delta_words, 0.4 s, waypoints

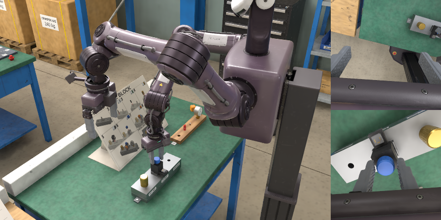R -54 939 1088, 0 100 0, -81 0 -59, 35. L -200 595 857, 0 100 0, 41 0 91, 110. Base. Camera 1064, -1 54 84, 100 2 0

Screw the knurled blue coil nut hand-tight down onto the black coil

R right 0 ccw 51 L right 0 tipaway 0 B500500500
